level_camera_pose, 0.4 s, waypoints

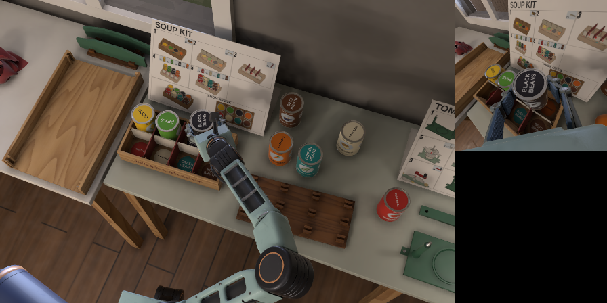R -149 1385 688, -29 65 70, 92 -1 39, 74. Camera 1575, -5 92 40, 100 6 0
R463846422471565570592499539074

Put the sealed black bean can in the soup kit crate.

R453849424468565569590499543064
